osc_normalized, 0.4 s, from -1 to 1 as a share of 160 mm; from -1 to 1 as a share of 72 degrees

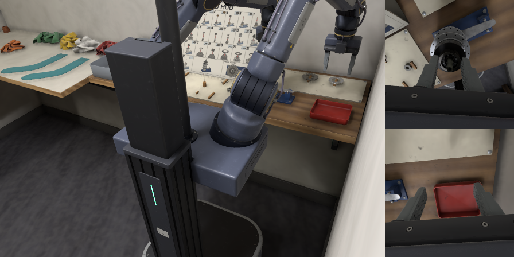R 474 -368 980, 0 0 -100, 0 -100 0, 72. L 424 -123 1003, 1 0 -100, -50 -87 0, 34. Base. Camera -661 -476 1501, 67 46 -58, 51 -86 -9

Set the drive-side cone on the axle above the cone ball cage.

[0.000, 0.000, 0.000, 0.000, 0.000, 0.000, -0.31, -0.001, 0.006, 0.060, 0.001, 0.001, 0.004, 0.37, 0.000, 0.000, 0.000]
